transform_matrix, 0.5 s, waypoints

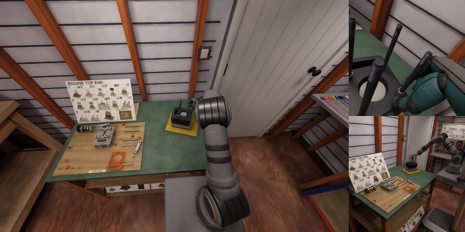R 584 17 145, -2 34 -94, 97 22 5, 12, tips 13 21 104, 12 56 106, 5 35 60. Base. Camera 17 154 743, 65 -4 -76, -6 -100 0
matrix: -0.221 0.975 -0.024 0.584 0.914 0.216 0.343 0.017 0.339 0.054 -0.939 0.145; gripper: 0.012; thumb: 0.013 0.021 0.104; index: 0.012 0.056 0.106; middle: 0.005 0.035 0.060
base: 0.000 0.000 0.000

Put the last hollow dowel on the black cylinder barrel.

matrix: -0.220 0.975 -0.027 0.588 0.914 0.215 0.343 0.001 0.340 0.051 -0.939 0.168; gripper: 0.011; thumb: 0.013 0.023 0.104; middle: 0.005 0.036 0.062
